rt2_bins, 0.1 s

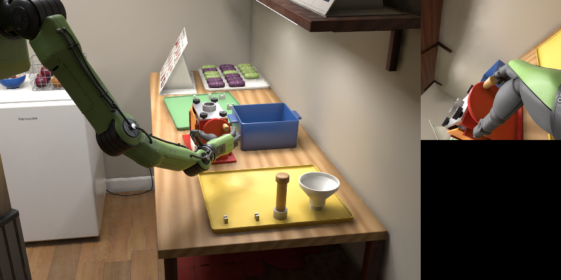R 528 -425 152, 80 60 -2, 60 -80 -1, 96, tips 16 -12 123, 21 106 124, 4 106 125, -12 107 122. Base. Camera -785 -1039 763, 82 40 -40, 43 -90 -1

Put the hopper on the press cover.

0 120 123 127 137 134 128 0 128 128 128 128 128 128 128 128 128 128 128 128 128 128 128
